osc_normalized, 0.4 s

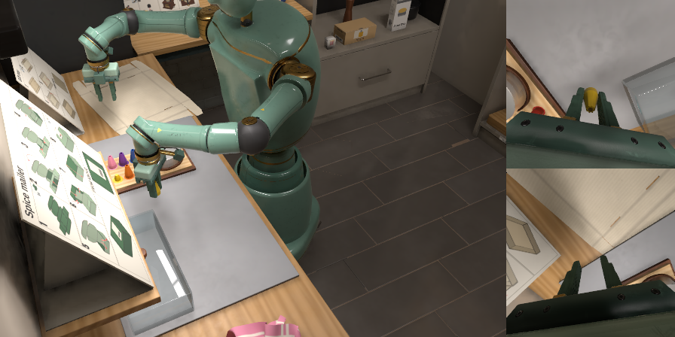R 521 -262 142, 0 0 -100, -87 50 0, 36. L 567 193 88, -1 0 -100, 74 67 -1, 25. Base. Camera 905 1192 1084, -42 -61 -67, -82 57 0

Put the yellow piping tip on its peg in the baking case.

[0.000, 0.000, 0.000, 0.000, 0.000, 0.000, 0.35, 0.211, -0.581, 0.066, 0.000, 0.000, 0.000, 0.60, 0.000, 0.000, 0.000]
